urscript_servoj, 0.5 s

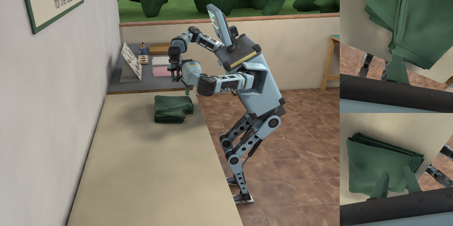R joints 149 33 -115 104 118 -69 119, 490 -115 987, -1 17 -99, -84 -54 -9, 33. L joints 127 34 -87 116 100 -86 100, 428 88 967, -1 -13 -99, 31 -94 12, 0. Torso joints 379. Base. Camera 619 1917 1764, -3 -89 -46, -100 5 -3
servoj([2.6029, 0.5685, -2.0019, 1.8139, 2.0600, -1.2048, 2.0734]) # right
rq_move(178) # right
servoj([2.2121, 0.6007, -1.5228, 2.0268, 1.7493, -1.5021, 1.7518]) # left
rq_move(255) # left
set_torso([0.379])
set_base([0.000, 0.000, 0.0000])

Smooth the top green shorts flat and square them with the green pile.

servoj([2.5491, 0.5566, -1.9634, 1.8013, 2.0422, -1.2418, 1.7062]) # right
servoj([2.1906, 0.5815, -1.5229, 2.0086, 1.7380, -1.5168, 1.5301]) # left
rq_move(220) # left
set_torso([0.380])
